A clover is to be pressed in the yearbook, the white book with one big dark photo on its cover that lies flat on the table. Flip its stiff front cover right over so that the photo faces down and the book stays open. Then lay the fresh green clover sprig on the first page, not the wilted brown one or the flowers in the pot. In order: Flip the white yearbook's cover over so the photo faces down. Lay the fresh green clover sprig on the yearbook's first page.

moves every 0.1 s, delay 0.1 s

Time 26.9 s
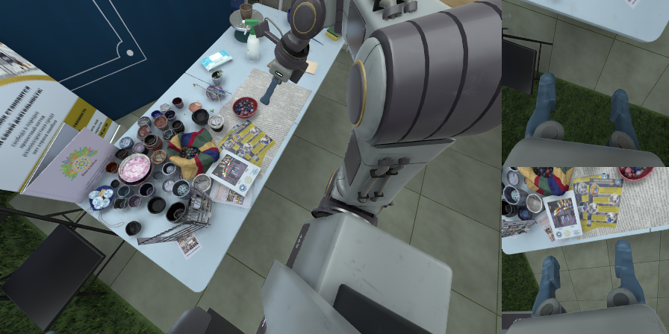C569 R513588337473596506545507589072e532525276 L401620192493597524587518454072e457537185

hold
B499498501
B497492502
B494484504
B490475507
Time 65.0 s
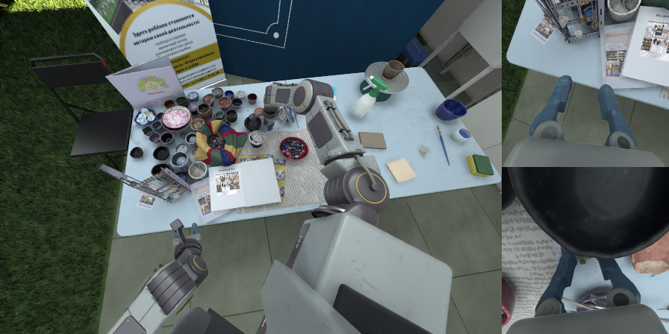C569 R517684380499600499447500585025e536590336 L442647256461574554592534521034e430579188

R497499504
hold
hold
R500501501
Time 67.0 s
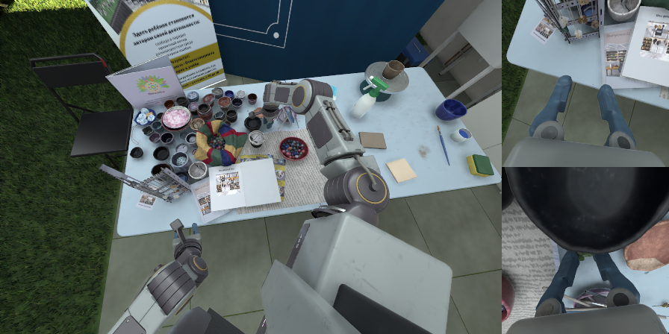C569 R517682381499600499447500585018e536589336 L442647256461574554592534521034e430579188

hold
R500499500
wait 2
R500501499499500500504
R501503499498500499500
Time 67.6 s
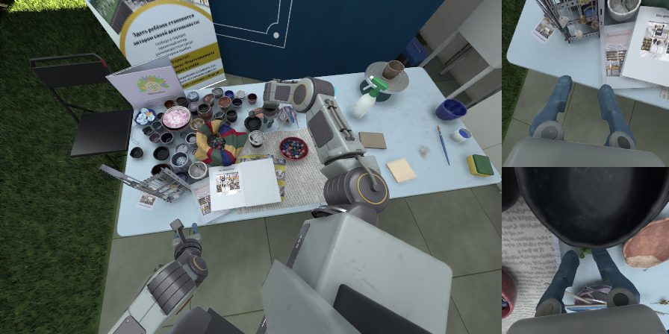C569 R517681381499600499447500585018e536588336 L442647256461574554592534521034e430579188

R501505499
R501507499
R500507499
R500507499
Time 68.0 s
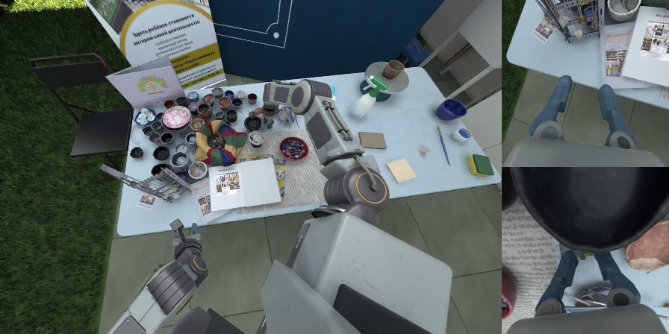C569 R517683381500600497447502585022e535590336 L442647256461574554592534521034e430579189

R500505500
hold
R499501502
R498500503
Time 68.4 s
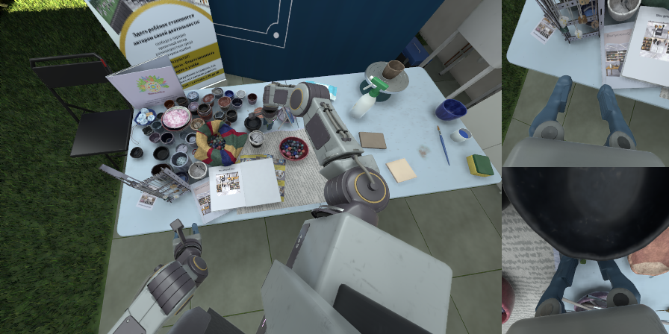C569 R517684381500600497447502585021e535591336 L442647256461574554592534521034e430579189

R498500504
hold
R499500502501500501500
R500501500502500501500
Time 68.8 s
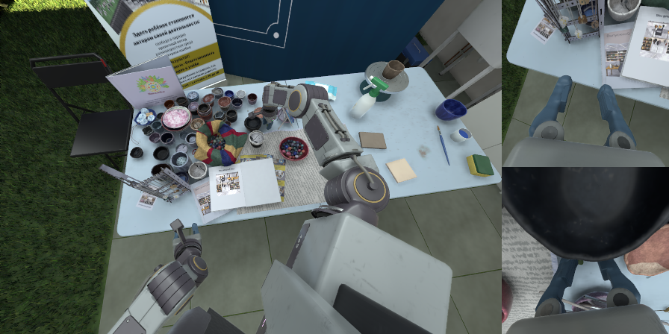C569 R516684382500600497447502585022e534592336 L442647256461574554592534521034e430579189

hold
hold
hold
R500500500500500500495
